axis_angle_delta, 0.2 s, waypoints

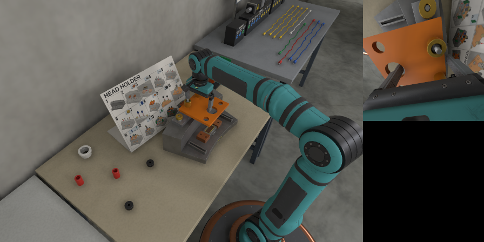R 568 114 175, 1 0 -100, 83 56 1, 109. Base. Camera -211 488 949, 65 -24 -72, -35 -94 1

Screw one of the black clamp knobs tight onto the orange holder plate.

position: 0.0 0.1 0.1; rotation: -0.53 0.80 0.29 0.2
base: 0.0 0.0 0.0
